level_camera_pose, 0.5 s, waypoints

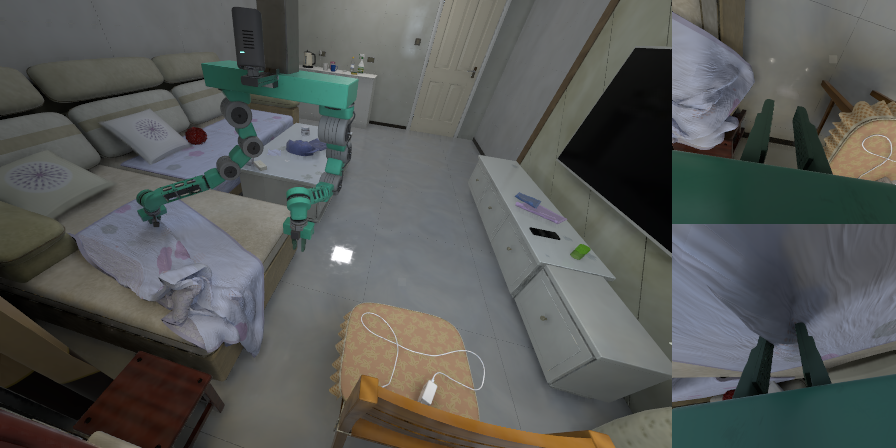R -916 892 1031, -42 83 35, -64 0 -77, 30. L -91 715 706, 0 100 -1, 97 0 -25, 26. Base. Camera 1334, 5 63 78, 100 -9 0
R271723508458583535436500423030 L477679427500600499597500475026 B500500500

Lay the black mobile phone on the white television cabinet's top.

R271723508458583535436500423009 L477679426
